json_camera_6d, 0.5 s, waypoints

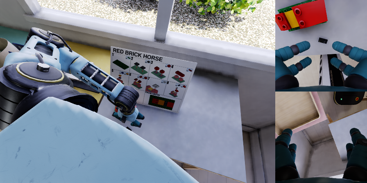R 471 300 140, 0 50 87, -77 -56 32, 112, tips 19 -66 131, 19 66 131, -19 66 131, -19 -66 131. L -43 137 643, -3 51 86, 92 35 -18, 37, tips 19 27 111, 19 -27 111, -19 -27 111, -19 27 111. Base. Head 40 60. Camera 721, 0 -50 -87
{"right": {"position": [0.471, 0.300, 0.140], "rotation": [-0.643, 0.663, -0.383, -0.766, -0.557, 0.321], "gripper": 0.112, "thumb": [0.019, -0.066, 0.131], "index": [0.019, 0.066, 0.131], "middle": [-0.019, 0.066, 0.131], "ring": [-0.019, -0.066, 0.131]}, "left": {"position": [-0.043, 0.137, 0.643], "rotation": [0.389, -0.786, 0.481, 0.921, 0.347, -0.177], "gripper": 0.037, "thumb": [0.019, 0.027, 0.111], "index": [0.019, -0.027, 0.111], "middle": [-0.019, -0.027, 0.111], "ring": [-0.019, 0.027, 0.111]}, "base": [0.000, 0.000, 0.000], "head": [0.698, 1.048]}

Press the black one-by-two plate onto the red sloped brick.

{"right": {"position": [0.470, 0.300, 0.140], "rotation": [-0.643, 0.663, -0.383, -0.766, -0.557, 0.321], "gripper": 0.112, "thumb": [0.019, -0.066, 0.131], "index": [0.019, 0.066, 0.131], "middle": [-0.019, 0.066, 0.131], "ring": [-0.019, -0.066, 0.131]}, "left": {"position": [-0.035, 0.170, 0.649], "rotation": [-0.261, -0.831, 0.492, 0.965, -0.219, 0.143], "gripper": 0.037, "thumb": [0.019, 0.026, 0.111], "index": [0.019, -0.027, 0.111], "middle": [-0.019, -0.027, 0.111], "ring": [-0.019, 0.027, 0.112]}, "base": [0.000, 0.000, 0.000], "head": [0.697, 1.048]}
